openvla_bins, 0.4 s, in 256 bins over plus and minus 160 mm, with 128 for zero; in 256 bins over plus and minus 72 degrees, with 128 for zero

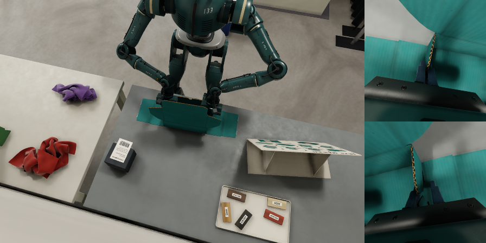R -90 -42 1418, -7 79 61, -98 -17 10, 27. L 145 2 1380, -10 79 61, -97 -20 10, 3. Base. Camera 1289, -1 -42 -91

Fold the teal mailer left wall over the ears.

125 131 129 128 128 128 0 128 128 128 128 128 128 9 128 128 128
